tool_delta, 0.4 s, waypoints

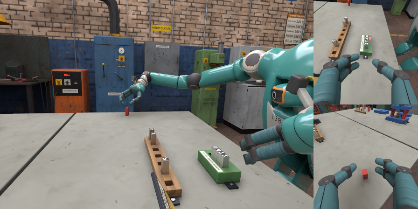R -153 197 981, -40 52 -76, -89 -1 46, 43, tips 0 -30 145, 12 30 147, -12 29 146. L 198 149 314, -16 63 76, 98 0 20, 30, tips 0 24 145, 12 -23 146, -12 -23 147. Base. Camera 273, 1 21 98, 100 -3 0

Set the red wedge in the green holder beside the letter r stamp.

R499496501458499526499t500500500i500500500m500500500 L500500500500500500501t500500500i500501500m500500500 B500500500
